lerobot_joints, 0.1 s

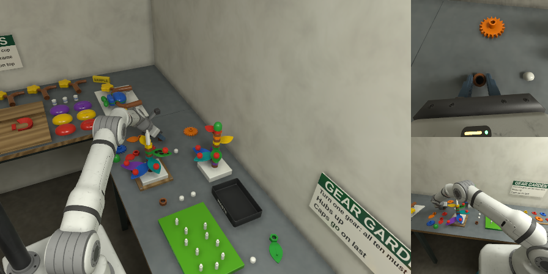R joints -54 71 53 -43 36 -105, 615 602 27, 58 10 -81, 17 -98 0, 30. Torso joints 516. Base. Camera 65 -543 1037, 46 63 -62, 83 -56 4
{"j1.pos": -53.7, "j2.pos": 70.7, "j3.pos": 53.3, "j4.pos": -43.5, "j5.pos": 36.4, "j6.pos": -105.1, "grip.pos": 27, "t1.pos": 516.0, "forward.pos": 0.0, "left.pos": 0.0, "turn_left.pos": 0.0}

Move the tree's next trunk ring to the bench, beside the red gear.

{"j1.pos": -53.7, "j2.pos": 71.0, "j3.pos": 53.1, "j4.pos": -43.7, "j5.pos": 36.2, "j6.pos": -104.8, "grip.pos": 1, "t1.pos": 516.0, "forward.pos": 0.2, "left.pos": 0.0, "turn_left.pos": 0.0}
